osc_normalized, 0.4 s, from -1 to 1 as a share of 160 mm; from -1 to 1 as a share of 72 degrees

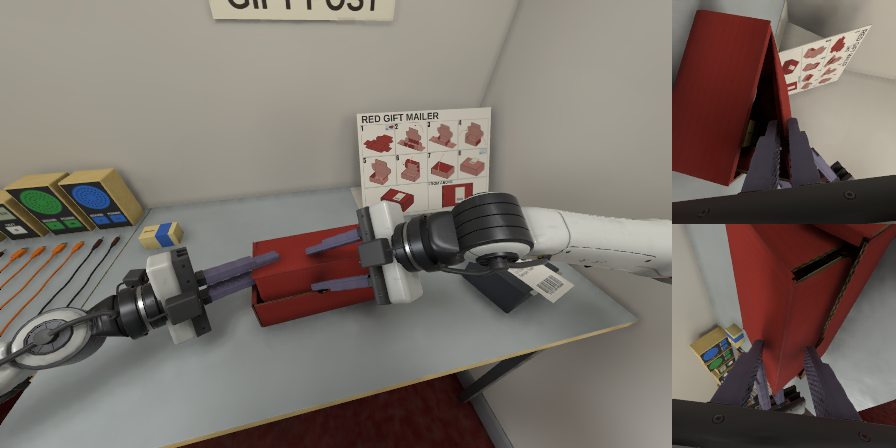R 406 -19 121, 40 68 -61, -79 -7 -60, 50. L 436 63 114, 46 -87 -17, 36 1 93, 11. Base. Head -9 40. Camera 154 -13 432, 76 -11 -64, -15 -99 0

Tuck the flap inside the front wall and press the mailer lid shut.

[-0.001, -0.004, -0.001, -0.002, 0.001, 0.001, 0.22, -0.118, 0.218, 0.035, 0.000, -0.001, 0.003, 0.64, 0.000, 0.000, 0.000, 0.000, 0.000]
